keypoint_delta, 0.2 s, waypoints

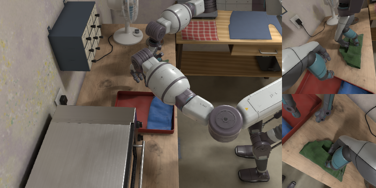R 65 1000 1110, 53 85 -1, -85 53 3, 12, tips 22 42 154, 30 74 155, 6 74 155. L -27 948 960, 20 98 -3, 58 -15 -80, 45, tips 21 -26 153, 30 -91 155, 6 -91 155. Base. Camera 1855, -3 74 67, 100 4 0

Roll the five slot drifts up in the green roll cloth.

R497498500492505501507495500t500505500i500494500m500495500 L500500500503499497498500504t500500500i500500500m500500500 B500500500
